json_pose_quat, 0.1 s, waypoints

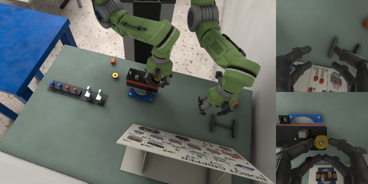R 349 51 932, 0 0 -100, 22 98 0, 25, tips 17 -21 147, 18 20 147, -18 7 143, -18 -7 143. L 455 263 910, 0 0 -100, 0 100 0, 42, tips 18 29 146, 18 -29 147, -18 -29 146, -18 29 146. Base. Camera 770 -7 1603, -48 -2 -88, -4 100 -1
{"right": {"position": [0.349, 0.051, 0.932], "rotation": [0.000, 0.110, 0.994, 0.000], "gripper": 0.025, "thumb": [0.017, -0.021, 0.147], "index": [0.018, 0.020, 0.147], "middle": [-0.018, 0.007, 0.143], "ring": [-0.018, -0.007, 0.143]}, "left": {"position": [0.455, 0.263, 0.910], "rotation": [0.001, 0.001, 1.000, -0.001], "gripper": 0.042, "thumb": [0.018, 0.029, 0.146], "index": [0.018, -0.029, 0.147], "middle": [-0.018, -0.029, 0.146], "ring": [-0.018, 0.029, 0.146]}, "base": [0.000, 0.000, 0.000]}

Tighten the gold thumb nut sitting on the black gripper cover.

{"right": {"position": [0.347, 0.064, 0.931], "rotation": [0.000, -0.235, 0.972, -0.001], "gripper": 0.031, "thumb": [0.018, -0.026, 0.147], "index": [0.018, 0.024, 0.146], "middle": [-0.018, 0.013, 0.143], "ring": [-0.018, -0.012, 0.143]}, "left": {"position": [0.455, 0.264, 0.910], "index": [0.018, -0.029, 0.146]}, "base": [0.001, 0.000, 0.001]}
